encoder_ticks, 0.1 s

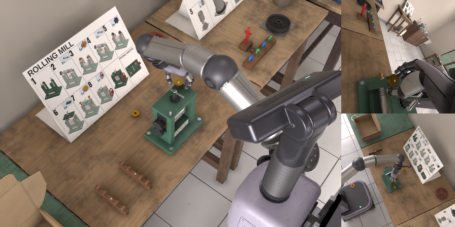R joints 126 -1 -8 61 -16 -94 141, 519 -255 192, 0 0 -100, -81 -59 0, 39, tips 12 13 104, 18 65 105, 3 65 106, -10 66 103. Torso joints 732. Base. Camera -21 465 1241, 37 -46 -81, -78 -63 0
3478,2032,1952,2741,1866,981,3656,39,12,13,104,18,65,105,3,65,106,-10,66,103,732,0,0,2048

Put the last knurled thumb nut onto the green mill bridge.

3520,2020,1946,2744,1856,959,3635,42,13,12,104,18,67,105,3,67,106,-10,66,103,732,0,0,2048
